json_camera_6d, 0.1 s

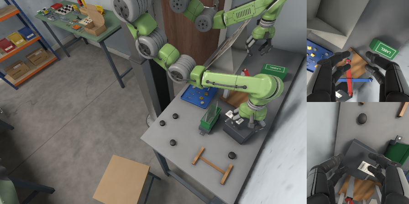R 413 98 724, 19 59 79, -91 -20 37, 58, tips 18 -41 147, 18 33 147, -18 33 147, -18 -32 147. L 555 -274 871, 18 59 78, 98 -2 -21, 36, tips 19 26 146, 18 -26 147, -18 -26 147, -18 26 147. Base. Camera 817, -18 -60 -78
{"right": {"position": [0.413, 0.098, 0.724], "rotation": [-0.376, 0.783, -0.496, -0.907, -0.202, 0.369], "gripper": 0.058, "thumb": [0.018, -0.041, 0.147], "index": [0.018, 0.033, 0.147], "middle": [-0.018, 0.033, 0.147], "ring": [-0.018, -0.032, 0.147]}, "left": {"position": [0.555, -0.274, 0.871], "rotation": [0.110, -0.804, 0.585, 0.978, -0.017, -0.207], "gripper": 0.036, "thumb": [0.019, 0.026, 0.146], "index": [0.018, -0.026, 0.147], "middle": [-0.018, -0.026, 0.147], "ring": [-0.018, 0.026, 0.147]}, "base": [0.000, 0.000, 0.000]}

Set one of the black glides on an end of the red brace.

{"right": {"position": [0.387, 0.147, 0.713], "rotation": [-0.452, 0.757, -0.471, -0.873, -0.267, 0.408], "gripper": 0.045, "thumb": [0.018, -0.034, 0.147], "index": [0.018, 0.027, 0.146], "middle": [-0.018, 0.027, 0.146], "ring": [-0.018, -0.027, 0.146]}, "left": {"position": [0.555, -0.274, 0.871], "rotation": [0.110, -0.804, 0.584, 0.978, -0.017, -0.207], "gripper": 0.036, "thumb": [0.019, 0.025, 0.147], "index": [0.018, -0.027, 0.146], "middle": [-0.018, -0.026, 0.147], "ring": [-0.018, 0.026, 0.147]}, "base": [0.000, 0.000, 0.000]}
